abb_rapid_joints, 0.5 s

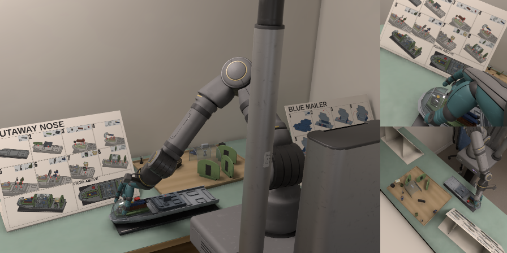R joints 8 43 56 129 51 -42 -25, 383 309 66, 1 41 -91, 100 0 1, 43, tips 13 1 105, 13 77 105, 5 36 62. Torso joints 576. Base. Camera -663 618 710, 84 -43 -34, -45 -89 2
MoveAbsJ [7.7,43.1,55.9,129.0,51.1,-41.8,-24.9], vmax, fine, tool0;
g_MoveTo 42.9;
Set_thumb [12.6,1.1,104.7];
Set_index [13.0,77.0,105.5];
Set_middle [5.0,36.3,62.2];
Set_torso [575.5];
Set_base [0.0,0.0,0.0];

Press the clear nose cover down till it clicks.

MoveAbsJ [3.2,36.2,57.3,124.9,72.7,-42.3,-42.3], vmax, fine, tool0;
g_MoveTo 36.7;
Set_thumb [12.6,5.3,104.7];
Set_index [13.1,71.2,105.5];
Set_middle [5.0,36.3,62.3];
Set_base [0.0,0.1,0.0];
